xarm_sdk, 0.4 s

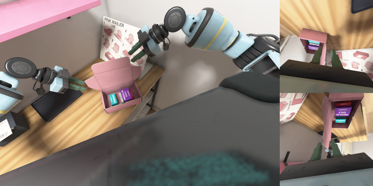R 521 -144 1064, 23 70 -68, -95 2 -31, 30. L 545 132 947, 2 -59 -80, 100 -2 4, 30. Base. Camera 149 -26 1355, 50 -21 -84, -38 -92 0
right.set_servo_cartesian([520.7, -144.2, 1064.0, -155.7, 42.1, -74.6])
right.set_gripper_position(232)
left.set_servo_cartesian([545.0, 131.8, 946.8, 177.0, 36.3, 86.9])
left.set_gripper_position(231)
base.move(0.0, 0.0, 0.0)

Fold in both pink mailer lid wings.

right.set_servo_cartesian([529.7, -120.1, 1040.4, -158.1, 42.7, -75.8])
right.set_gripper_position(179)
left.set_servo_cartesian([544.3, 98.0, 940.1, 176.6, 36.5, 87.0])
left.set_gripper_position(177)
base.move(-0.1, -0.2, 0.0)
